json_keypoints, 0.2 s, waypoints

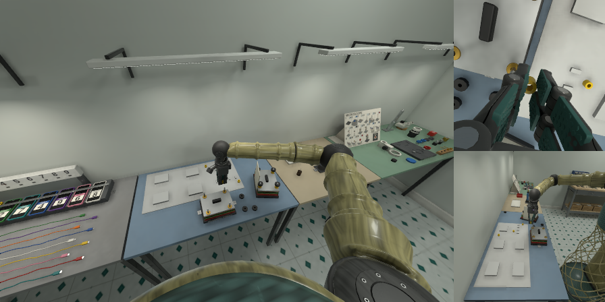R 675 -182 147, 2 0 -100, 100 -3 2, 13. Base. Camera 130 -28 830, 73 -25 -64, -32 -95 0
{"arm": {"points": [673.1, -182.0, 266.7, 658.7, -181.9, 146.5, 691.4, -182.7, 147.0]}, "base": [0.0, 0.0, 0.000]}

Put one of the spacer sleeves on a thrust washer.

{"arm": {"points": [654.1, -187.2, 267.2, 644.5, -187.1, 147.1, 664.5, -187.8, 147.2]}, "base": [-0.5, 0.0, -0.001]}
